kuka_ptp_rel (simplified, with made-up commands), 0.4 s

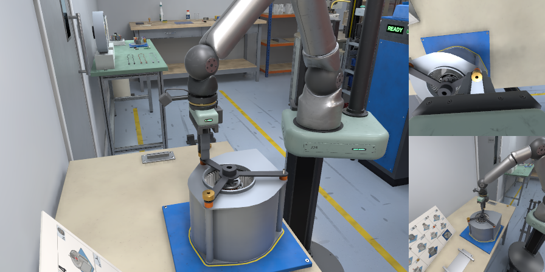R joints 38 26 -7 103 4 51 -157, 408 -346 202, 0 0 -100, -93 -36 0, 23. Torso joints 569. Base. Camera 1136 -239 586, -90 -13 -42, -13 99 -2

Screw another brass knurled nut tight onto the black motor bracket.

PTP_REL {A1 -7.85, A2 1.08, A3 -10.26, A4 -0.36, A5 6.20, A6 0.75, A7 45.31}
GRIP(0.0)
